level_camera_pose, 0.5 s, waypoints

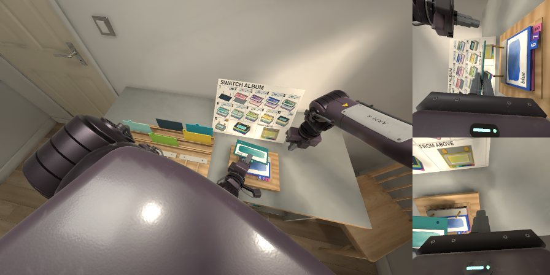R 382 599 315, 1 100 0, 98 0 -21, 0. L 184 595 264, 57 28 77, -11 96 -27, 5. Base. Head 39 58. Camera 753, 0 85 53, 100 0 0
R596650329501600500598500479000 L546649316557528577489596473005 B500500500 E500500

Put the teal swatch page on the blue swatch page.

R596650328500600501598500479000 L556657309545524586495597476000
